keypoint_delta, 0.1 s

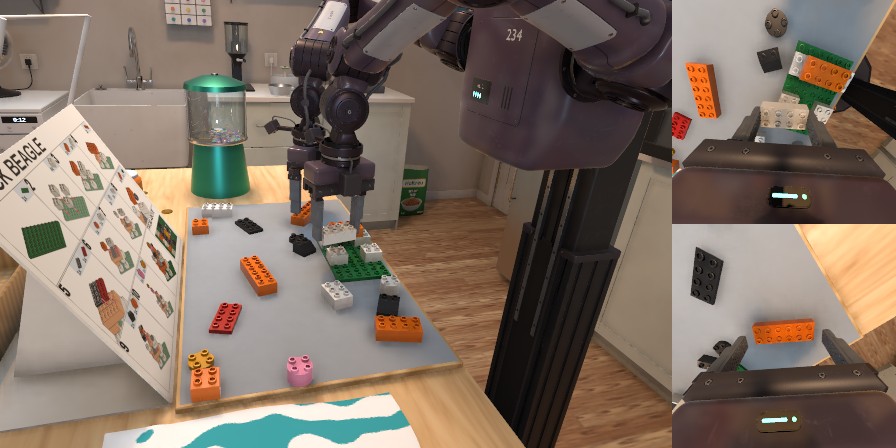R -45 355 926, 0 100 0, 33 0 94, 108. L 17 330 717, -1 100 0, 88 1 48, 62. Base. Camera 410, 2 41 91, 100 -5 0

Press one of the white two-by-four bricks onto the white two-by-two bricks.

R500500500 L529509511498499483505500517 B500500500
